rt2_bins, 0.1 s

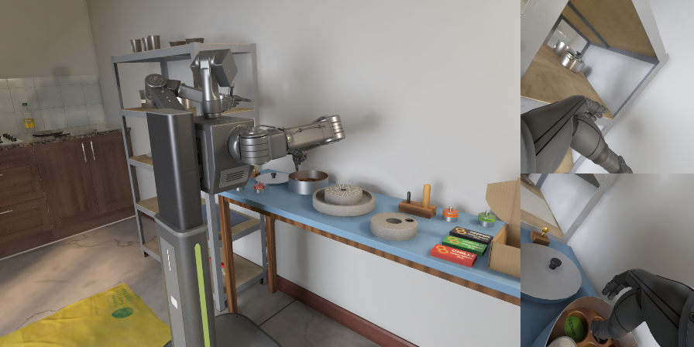R 583 126 106, 25 21 -94, 72 61 33, 42, tips 13 12 105, 20 66 105, 6 67 105, -8 34 55, -18 33 50. L 475 385 422, 99 -4 -15, -5 -100 -6, 81, tips 13 10 103, 18 -89 104, 3 -89 105, -11 -90 102, -24 -88 86. Base. Camera -561 -1046 556, 59 76 -28, 78 -63 -5

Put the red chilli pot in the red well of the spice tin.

0 128 128 128 128 128 128 122 128 128 128 128 128 128 128 128 128 128 128 128 128 128 128 128 128 128 128 128 128 0 128 128 128 128 128 128 128 128 128 128 128 128 128 128 128 127 126 129
